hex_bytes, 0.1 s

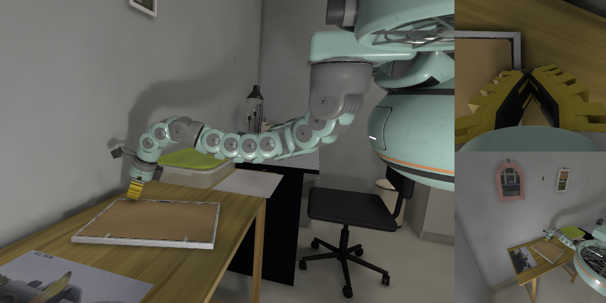R -275 294 768, -38 91 17, -11 -22 97, 0. Camera 327, 1 20 98, 100 -3 0

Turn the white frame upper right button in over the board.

8197DE7F78288166BCFFF
